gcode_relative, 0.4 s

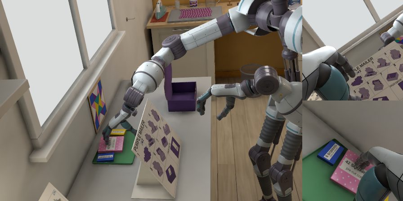R 868 -180 867, -9 4 -100, 92 -37 -10, 119, tips 22 -23 147, 30 139 148, 7 139 149. L 598 296 1187, 35 -24 -91, -74 53 -42, 50, tips 21 -23 153, 30 -93 154, 6 -93 154. Base. Camera 1200 1368 1941, -28 -83 -48, -92 37 -11

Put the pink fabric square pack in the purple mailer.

T1 G91 G1 X4.5 Y-2.7 Z12.2 A-0.5 B-1.2 C0.2 S119.0
T2 G91 G1 X0.0 Y0.0 Z0.0 A0.0 B0.0 C0.0 S50.3
